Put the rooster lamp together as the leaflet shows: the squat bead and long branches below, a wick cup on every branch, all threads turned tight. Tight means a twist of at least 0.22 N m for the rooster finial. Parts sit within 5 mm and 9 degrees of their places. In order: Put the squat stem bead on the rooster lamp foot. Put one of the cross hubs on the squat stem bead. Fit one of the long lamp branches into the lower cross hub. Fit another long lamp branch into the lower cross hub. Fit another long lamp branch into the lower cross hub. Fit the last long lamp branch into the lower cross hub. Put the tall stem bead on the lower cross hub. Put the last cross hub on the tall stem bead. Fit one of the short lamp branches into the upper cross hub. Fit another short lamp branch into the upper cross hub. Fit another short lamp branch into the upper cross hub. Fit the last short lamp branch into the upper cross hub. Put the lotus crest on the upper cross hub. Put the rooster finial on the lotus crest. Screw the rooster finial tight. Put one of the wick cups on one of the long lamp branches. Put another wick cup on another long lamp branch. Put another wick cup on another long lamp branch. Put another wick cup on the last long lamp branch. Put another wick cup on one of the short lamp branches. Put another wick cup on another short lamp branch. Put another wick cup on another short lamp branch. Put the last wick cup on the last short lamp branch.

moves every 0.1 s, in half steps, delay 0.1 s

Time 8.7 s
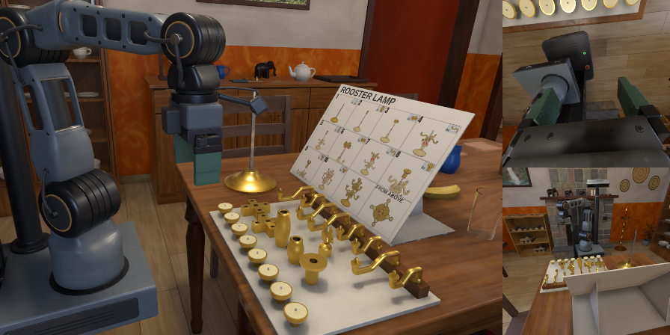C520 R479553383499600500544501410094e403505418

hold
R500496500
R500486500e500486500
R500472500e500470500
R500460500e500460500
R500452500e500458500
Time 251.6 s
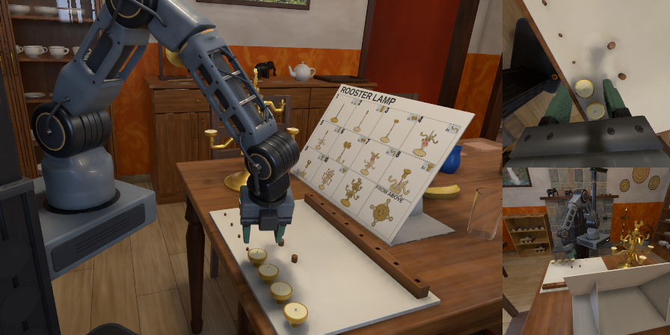C520 R508595405496595532600501510052e455487413

R495516485
R498506496
hold
hold
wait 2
R500510502
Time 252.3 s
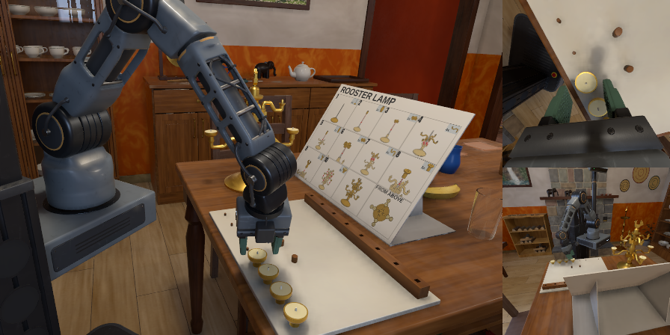C520 R507598402496595531600501510052e456489410

R500522504
R499532506
R499536506500500498500
R500528504
R500518502500500500460
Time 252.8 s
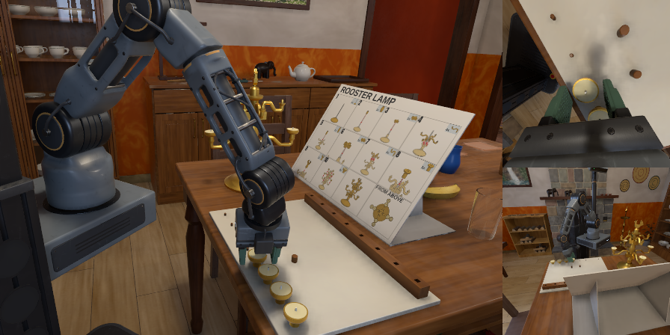C520 R506606403497595531600500510052e460492409

R500508502500500500460
R500504500500500500460
hold
R500500500500500500460
R500500500500500500490
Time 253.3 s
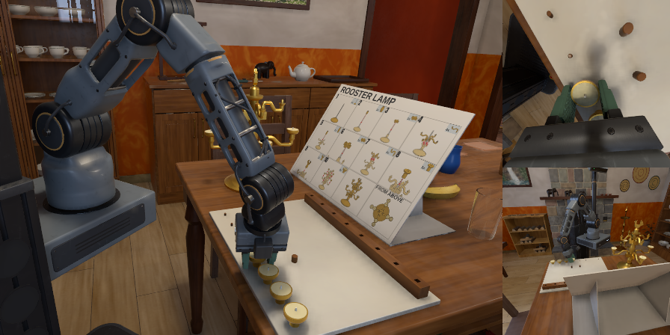C520 R506607403496595532600501510038e461493409

R500500500500500500490
R500500500500500500490
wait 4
R500484502
R499468508
R501452530
R503440553
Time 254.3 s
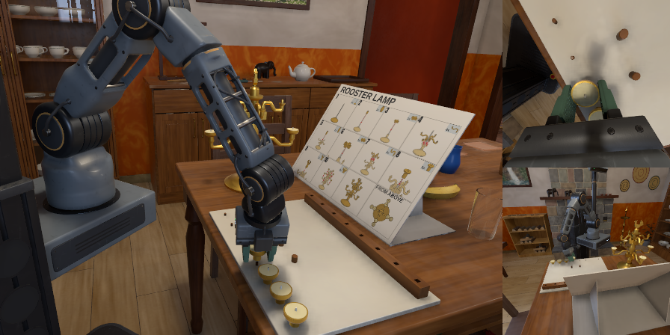C520 R506603405497595532600500510038e459491410

R501434568
R501434576
R502436579
R502436581
R502438581502502500500
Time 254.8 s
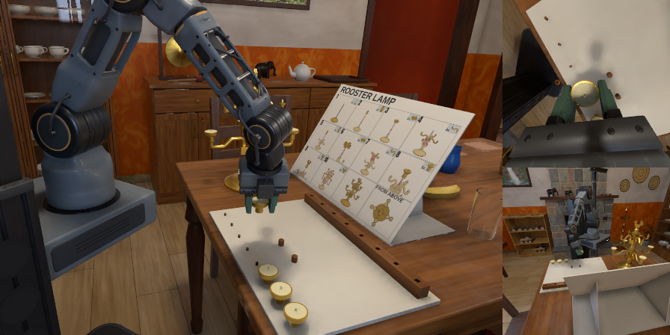C520 R507583426497595531600500510038e447479424

R502438581502504500500
R504438583502504500500
R504440583502504500500
R504440583502504500500
R502440583502504500500
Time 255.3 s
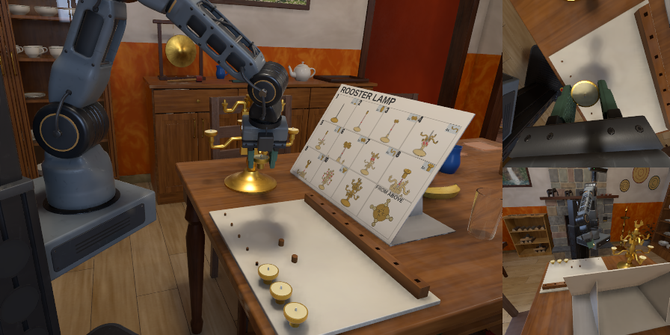C520 R508566449498595532600500506038e437474432

R502442583502504500500
R504442585502504500500
R504442585502504500500
R504444585502504500500
R502444585504504500500
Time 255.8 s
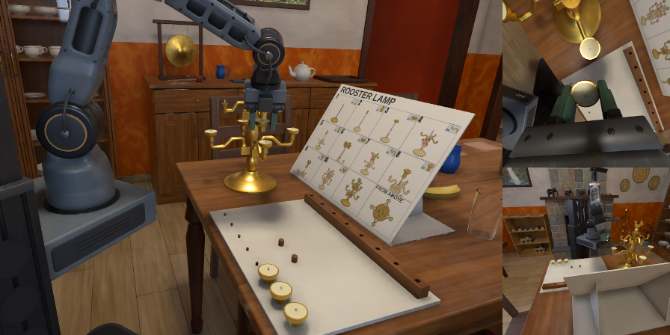C520 R509552470499595532600500502038e433473437

R502446583
R503454577502502500500
R504466567502504500500
R503480549
R501492530
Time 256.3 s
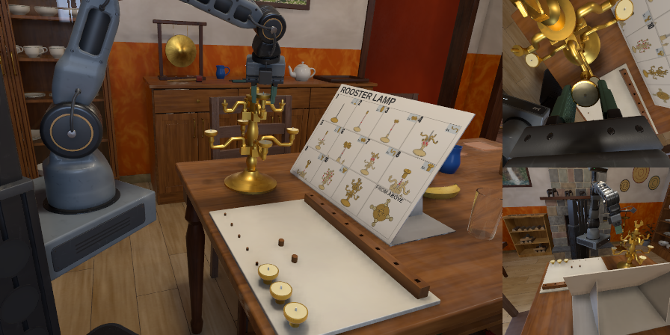C520 R510540490500594533600500499038e433474442

R501498514
hold
hold
hold
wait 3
R500504500500500502500
